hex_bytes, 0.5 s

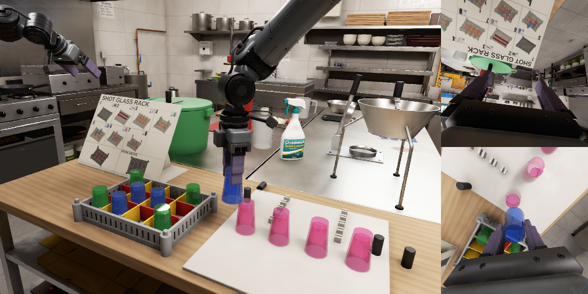R 36 289 675, 0 100 0, 30 0 -95, 42. L -475 91 1095, 30 64 71, -92 0 38, 94. Base. Camera 1307, 1 31 95, 100 -3 0

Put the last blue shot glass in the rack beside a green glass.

4AF33A7FF800800800B45800800800800800800000800800800
